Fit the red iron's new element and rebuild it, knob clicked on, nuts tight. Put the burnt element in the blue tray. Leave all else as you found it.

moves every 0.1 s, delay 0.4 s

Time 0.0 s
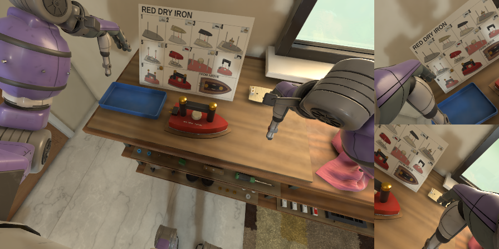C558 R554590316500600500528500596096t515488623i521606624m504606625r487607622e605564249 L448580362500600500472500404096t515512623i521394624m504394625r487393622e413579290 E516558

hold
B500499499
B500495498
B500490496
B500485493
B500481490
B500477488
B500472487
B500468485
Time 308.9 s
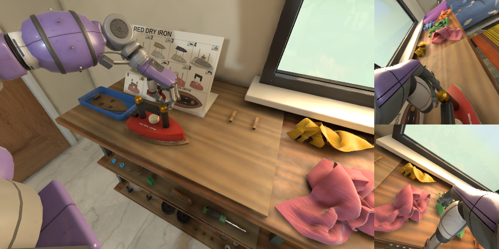C543 R594559265500600500566500575096t515488623i521606624m504606625r487607622e606542183 L483577360501600501402501517001t507460621i523439625m506448622r489456555e404529317 E541543

Lt509484494i498516495m500506498
hold
hold
hold
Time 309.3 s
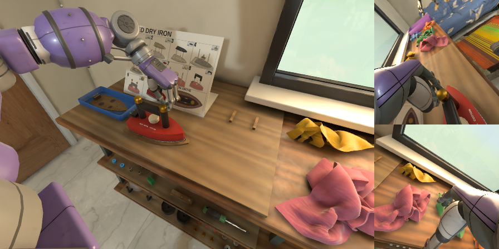C543 R594559265500600500566500575096t515488623i521606624m504606625r487607622e605542183 L483577360501600501410501544002t509460622i524438626m506449622r489456555e409528321 E541543

Lt507484494i497515495m499505497r500500501
Lt506492498i498509497m500498500r501502503
Lt505507502i499497499m500486502r501503506
Lt505516502i500491499m501481502r501503510
Lt506518502i500490499m500482502
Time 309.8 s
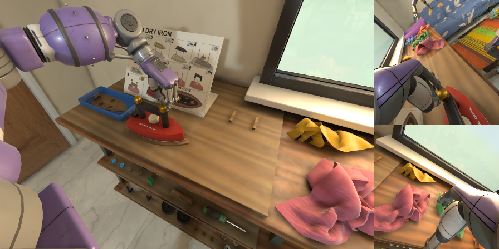C543 R594559265500600500566500575096t515488623i521606624m504606625r487607622e605542183 L483577360501600501412501547002t510461622i524438626m507450623r489456555e410528322 E541543

Lt507516501i500491499
L500500499t503507500i500497500
Lt500501500
Lt499498500
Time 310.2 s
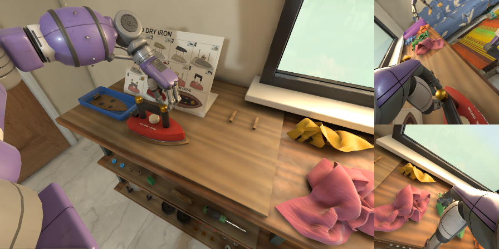C543 R594559265500600500566500575096t515488623i521606624m504606625r487607622e606542183 L482577359501600501412500547022t511471624i524433625m507435625r490460563e411528322 E541543

Li500501500
hold
hold
L499492499500494500500t500503500i500496500m500496500
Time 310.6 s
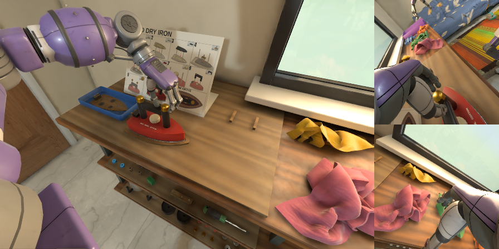C543 R594559265500600500566500575096t515488623i521606624m504606625r487607622e606542184 L482577359500600500412500547037t516480624i524428625m507428626r490460566e410528322 E541543

L499484499500487500500t500509500i500491500m500490500
L498481498500483500500t500512500i500488500m500488500
L497482497500482500500t500509500
L495483496500482500500
L494484495500482500500
L494484494500482500500
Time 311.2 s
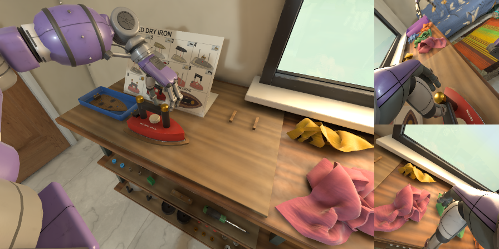C543 R594559265500600500566500575096t515488623i521606624m504606625r487607622e606542184 L482574359500600500408500539042t515482624i524424625m507425626r490460566e408528321 E541543

L493485494500482499500
L492485493500481499500
L491487492500482500500e489508486
L491487491500482500500e490509486
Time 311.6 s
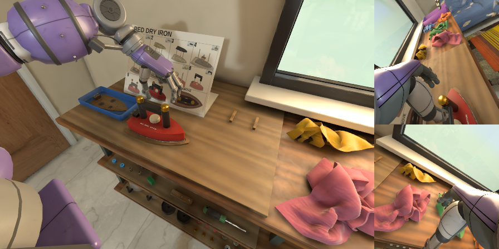C543 R594559265500600500566500575096t515488623i521606624m504606625r487607622e606542184 L480567357500600500401500514059t515490624i524416625m507416626r490460566e403529316 E541543

L490488491499482500500e490509486
L489489490499481500500e489508485
L489492490500482500500e491507486
L489493490500482500500e491507486
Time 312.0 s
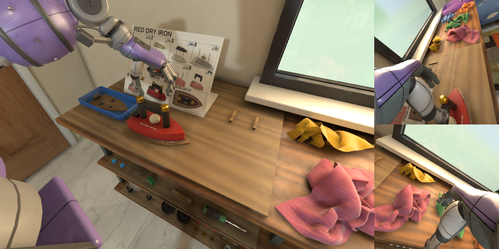C543 R594559265500600500566500575096t515488623i521606624m504606625r487607622e606542184 L477561354500600501401500488060t515490624i524416625m507416626r490460566e397531310 E541543

L488494489500482500500e492508486
L488499489499484500500
L490503491500487500500
L494504495
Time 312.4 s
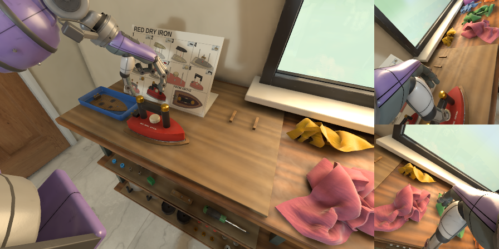C543 R594559265500600500566500575096t515488623i521606624m504606625r487607622e606542184 L472557351500600500407500462060t515490624i524416625m507416626r490460566e393535304 E541543

L498501498500498500500
L500500500
hold
hold
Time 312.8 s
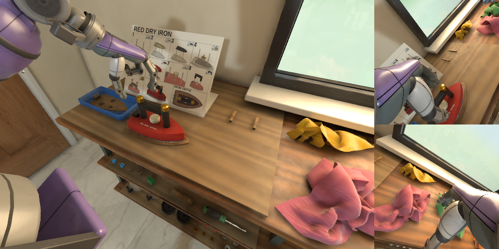C543 R594559265500600500566500575096t515488623i521606624m504606625r487607622e606542184 L468556346500600500419501442060t515490624i524416625m507416626r490460566e389538298 E541543

hold
hold
hold
hold
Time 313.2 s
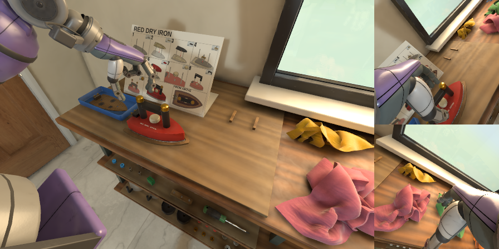C543 R594559265500600500566500575096t515488623i521606624m504606625r487607622e606542184 L467556346500600500420501440060t515490624i524416625m507416626r490460566e389538297 E541543

hold
hold
hold
hold
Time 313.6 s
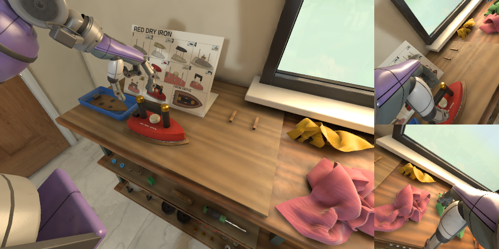C543 R594559265500600500566500575096t515488623i521606624m504606625r487607622e606542184 L467556346500600500420501441060t515490624i524416625m507416626r490460566e389538297 E541543

done
